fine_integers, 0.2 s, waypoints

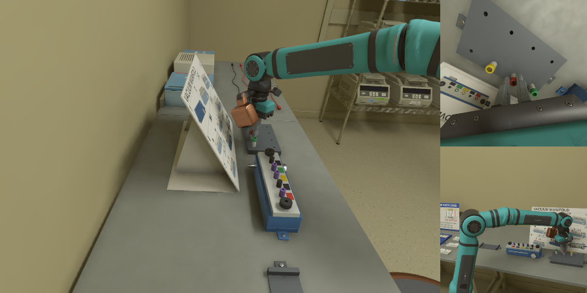R 409 -642 47, 0 0 -100, -53 85 0, 14. Base. Camera 745 104 468, -24 -82 -52, -97 25 6
40908,-64243,4670,8609,-30204,16,1363,0,0,0

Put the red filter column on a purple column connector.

40956,-64235,5062,8617,-30206,39,43,-3,-12,-4
